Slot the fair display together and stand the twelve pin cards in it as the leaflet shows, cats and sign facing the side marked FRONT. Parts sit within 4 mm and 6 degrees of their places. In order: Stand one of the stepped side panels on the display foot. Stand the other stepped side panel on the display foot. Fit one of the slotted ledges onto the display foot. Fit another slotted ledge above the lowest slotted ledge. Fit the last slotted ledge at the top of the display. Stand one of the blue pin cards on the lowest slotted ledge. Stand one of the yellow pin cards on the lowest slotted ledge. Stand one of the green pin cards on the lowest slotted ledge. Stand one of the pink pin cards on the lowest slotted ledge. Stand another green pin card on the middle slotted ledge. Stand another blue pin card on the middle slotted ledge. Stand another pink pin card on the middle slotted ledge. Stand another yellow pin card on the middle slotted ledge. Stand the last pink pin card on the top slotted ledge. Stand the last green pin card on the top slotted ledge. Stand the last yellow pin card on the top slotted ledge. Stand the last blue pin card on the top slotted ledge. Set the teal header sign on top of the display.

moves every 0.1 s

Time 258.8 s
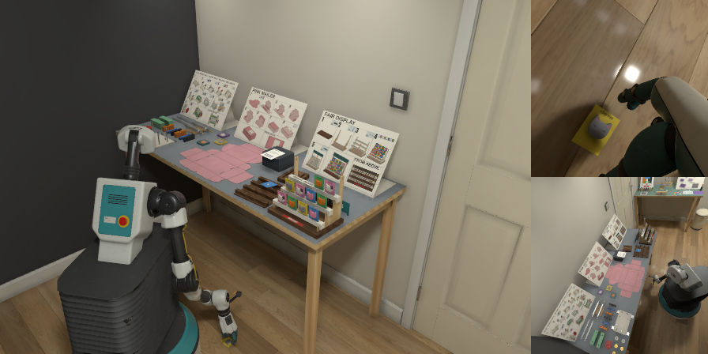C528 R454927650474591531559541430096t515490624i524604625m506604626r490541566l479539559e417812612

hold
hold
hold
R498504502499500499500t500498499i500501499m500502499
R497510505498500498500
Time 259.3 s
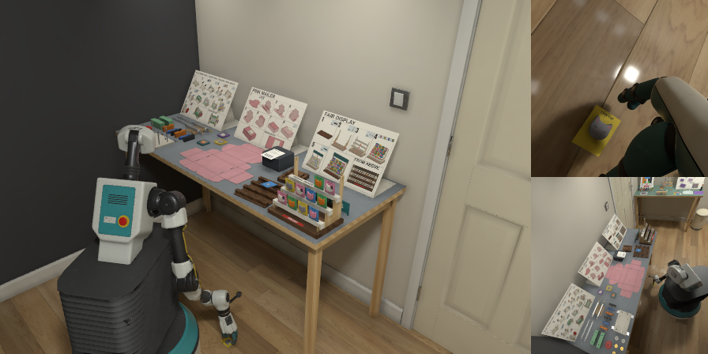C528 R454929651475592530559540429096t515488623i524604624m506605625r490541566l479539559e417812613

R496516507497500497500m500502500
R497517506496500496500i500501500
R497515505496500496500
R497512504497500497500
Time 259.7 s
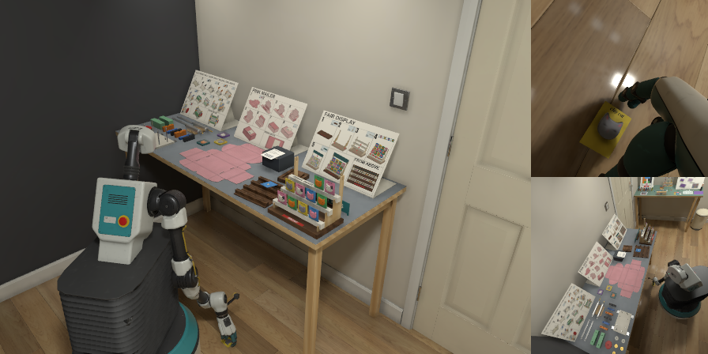C528 R453935653479594526560534428096t515488623i524606624m506607625r490541566l479539559e414816623

R498508503
R498506502
R499505501
R499505501
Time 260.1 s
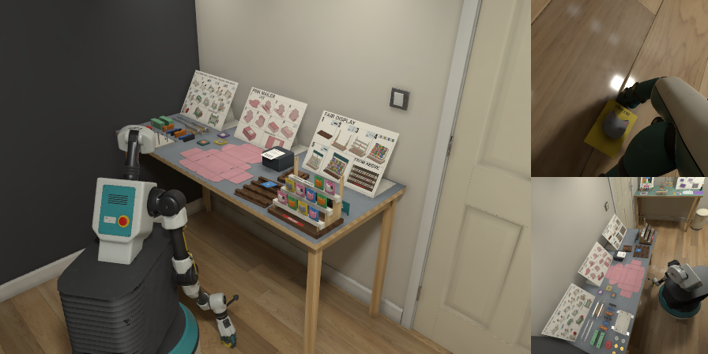C528 R452938654479595525561533428096t515488623i524606624m506607625r490541566l479539559e414817629

R500503500
hold
hold
hold
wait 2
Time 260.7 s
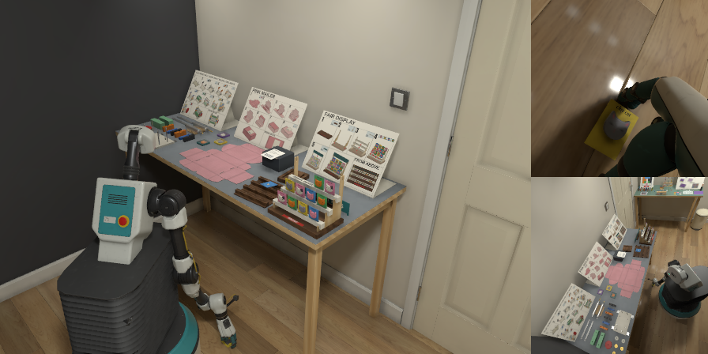C528 R452939653480595524561532427096t515488623i524606624m506606625r490541566l479539559e414818631

hold
hold
hold
Rm500502500
hold
hold
hold
hold
Rm501502500
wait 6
Rm500503500
hold
hold
hold
R499501500
R499502500m501503500
R499503501
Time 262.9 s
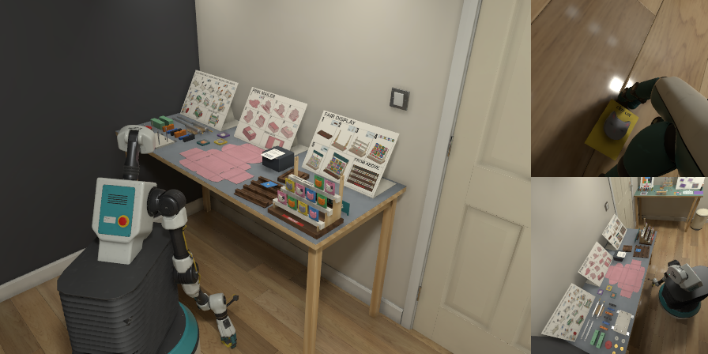C528 R452939653480595524561531427096t515488623i524606624m506605625r490541566l479539559e414818632

R498503501
R498503501
hold
Rm501505500
hold
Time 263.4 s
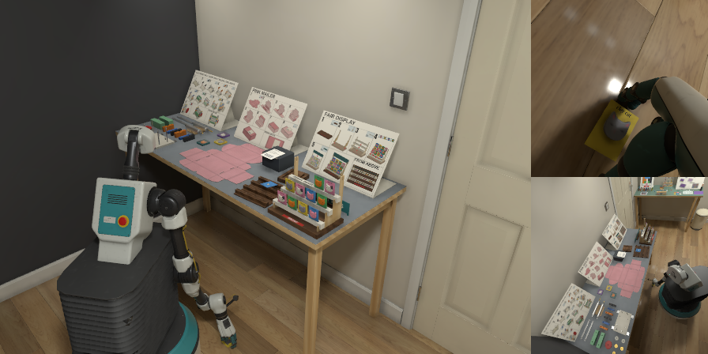C528 R453940653481595523561530427096t515488623i524606624m506605625r490541566l479539559e414818633

hold
Rm501506501
hold
hold
hold
Rm501507500
hold
Rm502508500
hold
hold
Rm502508500
hold
Rm502509500
hold
hold
hold
Rm502510499
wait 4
Rm502510499
hold
R498501500
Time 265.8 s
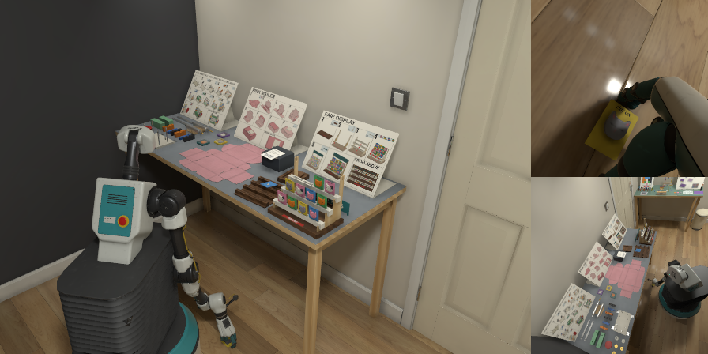C528 R452939654481596522561529426096t515488623i524606624m506606626r490541566l479539559e414818633

R498499501m502511498
R498499501
R498499502
R498499502502499501500
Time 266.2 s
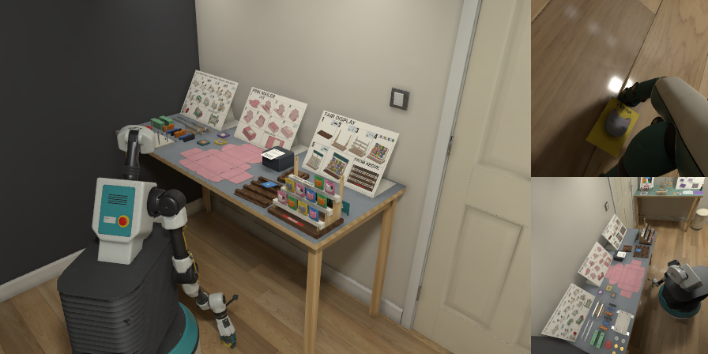C528 R452939654480595524561531427096t515488623i524606624m507610625r490541566l479539559e414818632

Rt500502501i500498501m502503500
R499500500m502500500
Rt500504501i500496501m501496500
Rt500505502i500497501m500495501
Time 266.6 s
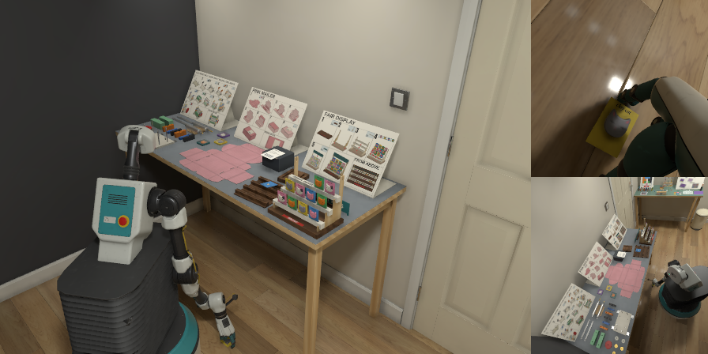C528 R451939654480595524561531427096t515491624i524603625m507611624r490541566l479539559e413818632

Rt500509502i500496501m499492501r500500499l500500499
Rt500513503i500494502m499489502r500500497l501500497
R499499501t500512502i500494502m499489502
Rt500508501r500500497l501501497
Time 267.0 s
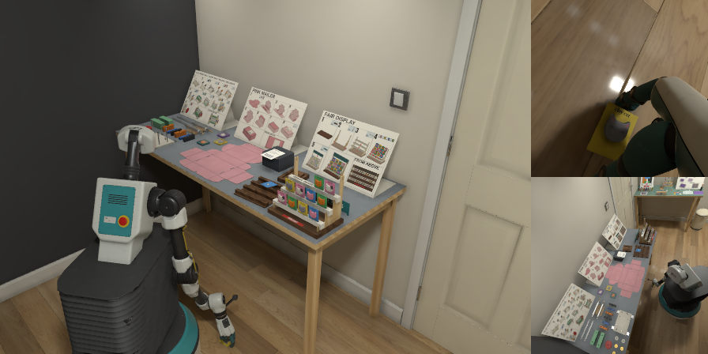C528 R451939655479595524561532427081t515503627i524597627m506601626r490540563l479539557e414818632

Rm500497500r500500497l501500498
Rt500486497i500505498m500502499r500500502l500500503
Rt500488497i500505498m500500499r500500505l500499504
R501498499t500493499i500505499m500499500r500500504
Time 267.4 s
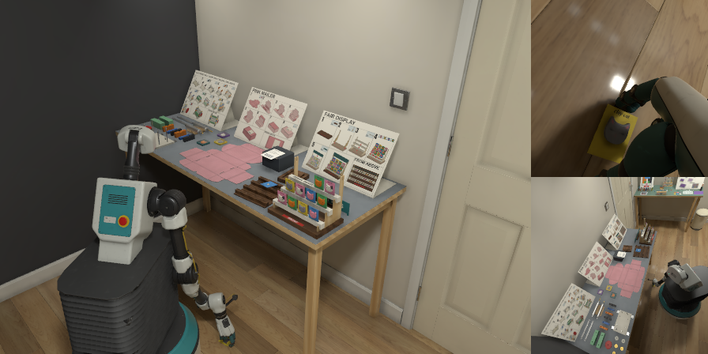C528 R451939655479595525561532428088t515497625i524599626m506600625r490540564l479539558e414818632

Rt500499500i500502500m500498500
R501498499t500502500i500498500
Rt500507501i500495501m500497500r500500499l500500499
R500498499t500511501i500494501m500495500r500500497l500500497
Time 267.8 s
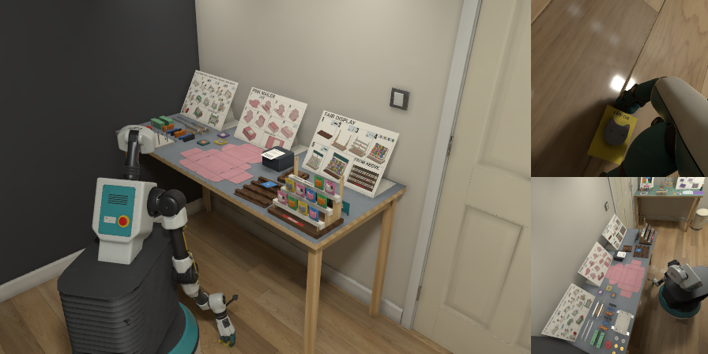C528 R451939655479595525561532428084t515498625i524598626m506597625r490540566l479539559e414818631

R500498499t500498499i500500499m500499500r500500501l500500501
Rt500497499i500502499m500499500r500500501l500500501
Rt500494499i500502499m500502500r500500502l500500502
Rt500499500m500499500
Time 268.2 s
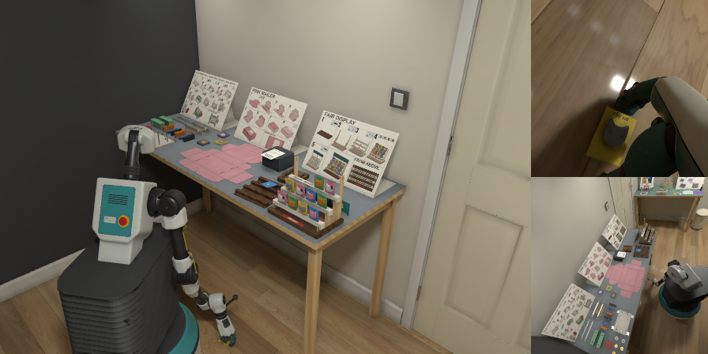C528 R451939655479595525561532428083t515499625i524598626m506595625r490540566l478539559e414818631

Rt500504501i500497501m500497500r500500499l501500499
R500498499t500499500i500501500m501500500r499500500l501500500
Rt500503500i500498500m500498500r500500499l500500499
Rt500507500i500496500m500496500r500500497l500501498
Rt501511501i500494501m500494500l501500497
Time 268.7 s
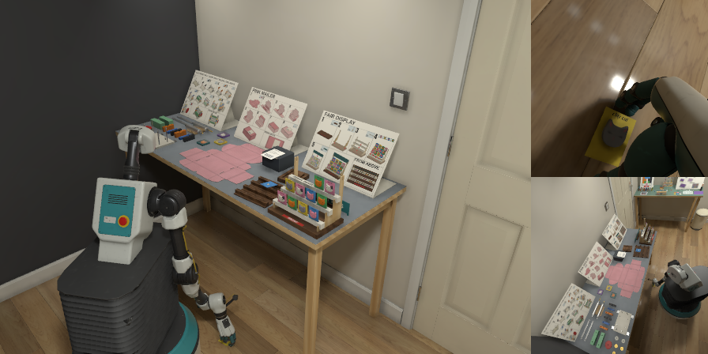C528 R451939654479595525561532428076t515503625i524595626m506592625r490540564l478539558e414818631

Rt500496499i500501500m500501500r500500502l500500501
Rt500493499i500501499r500500502l500500502
Rt500495499i500500499m500501500r500500503
Ri500497500r500500501
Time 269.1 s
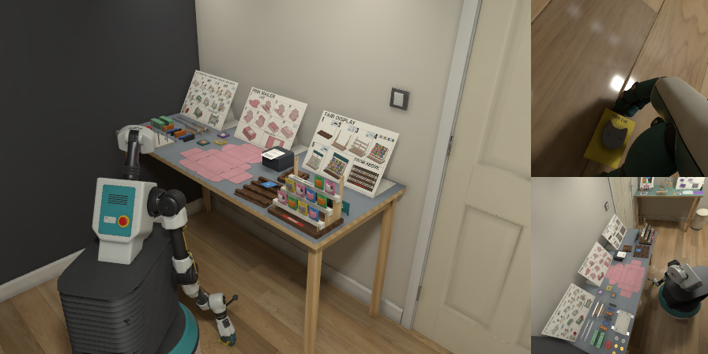C528 R452939654479595525561532428077t515501625i524593625m506592625r490540566l478539559e414818631

R501498499t500502500i500500501
Rt500501500i500498500
Rt500502500i500499500m500498500
Rt500501500i500502499
Rt500499500i500502500m500499500
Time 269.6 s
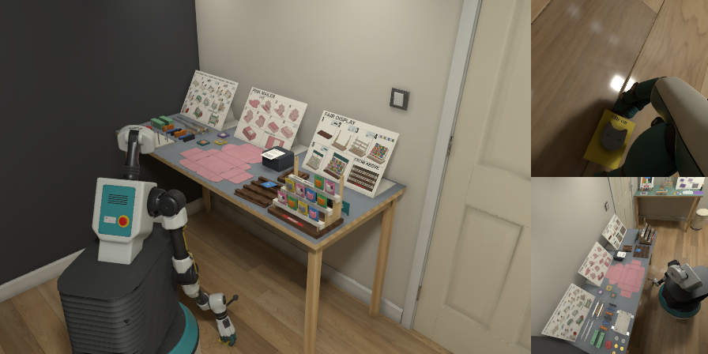C528 R452939654479595525561532428073t515503625i524592626m506590626r490540566l478539559e414818631

Rt500505500i500498500m500498500r500500499
Rt500502500i500496500m500499500r500501500
hold
Rt500502500i500500499m500498500
Rt500499500i500499500m500500499
Rt500503500m500498500
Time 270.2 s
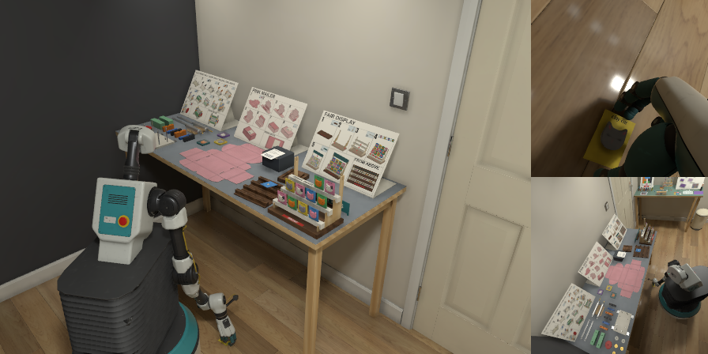C528 R452939654479595525561532428068t515506625i524590625m506588625r490541566l478539559e414818631

R500498499t500501500i500497500r500499500
Rt500502500i500498500m500498500
R501498499i500498500m500499500
Rt500503500i500498500m500498500
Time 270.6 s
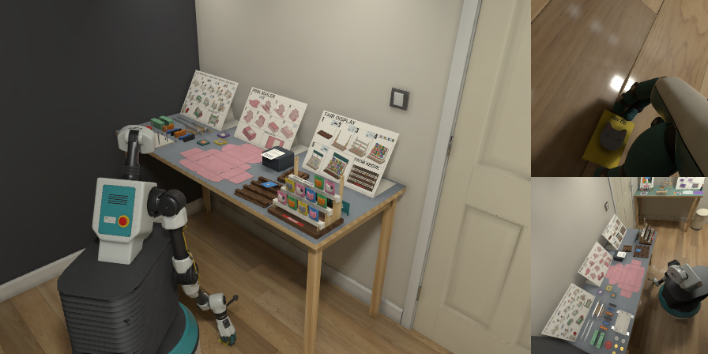C528 R452939654479595525561532428064t515507625i524587625m506586625r490540566l478539559e414817631

Rt500501500i500498500m500498500
Rt500502500
Rt500501500i500498500
R500498499t500503500i500498500m500498500
Rt500501500i500498500
R500497500t500502500
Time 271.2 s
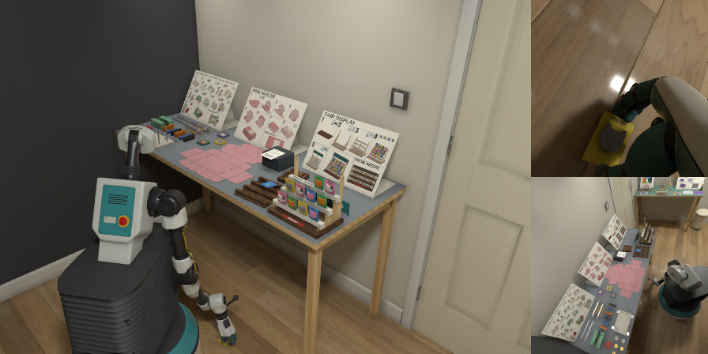C528 R452939654479595525561532428058t515511625i524584625m506583625r490540566l478539559e414817630

Ri500498500m500498500
R499496501t500504500i500495500m500495500
R499496500i500495500m500495500
R499496500t500504500i500495500m500495500
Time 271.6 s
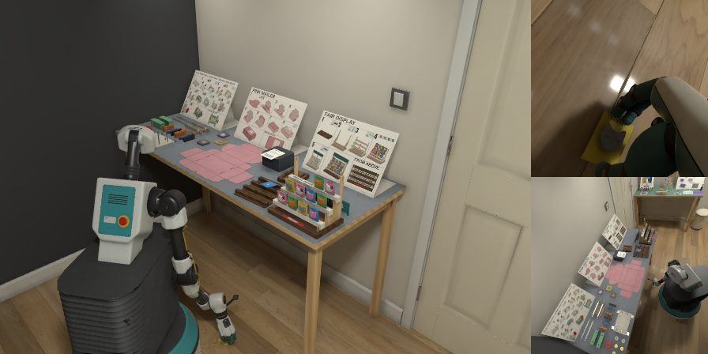C528 R452938654479595525561532428050t515514625i524579625m506579625r490540566l478539559e414817629

Rt500504500i500495500m500495500
R500496501t500504500i500495500m500495500
R500496500t500504500i500495500m500495500
R500496500t500504500i500495500m500495500
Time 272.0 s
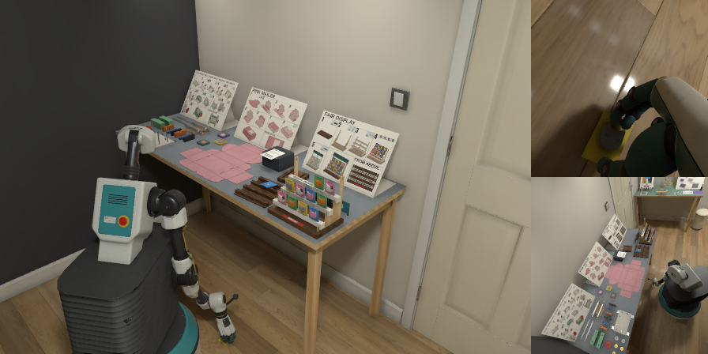C528 R452937654479595525561532428040t516518625i524573625m506573625r490540566l478539559e414817628

R499497500t499505500i500496500
R499496501t499505500i500497500
Rt500504499m500498500
Rt500502500m500499500
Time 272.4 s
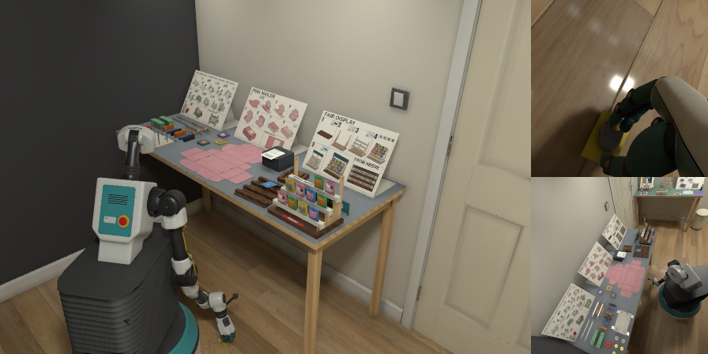C528 R452937654479595525561532428030t515524625i524569625m506569625r490540566l478539559e414817627

Rt500501500
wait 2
R505493497500497500500
R512487494500493499500
R522479488499488499500
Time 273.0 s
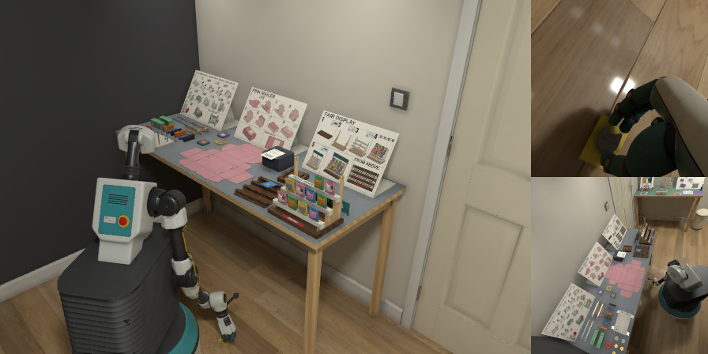C528 R454935653479595524564532430029t515525625i524569625m506568625r490540566l478539559e414816624

R526474486499485499500
R525477488499482499500
R519484493500480499500
R514490497500479499500
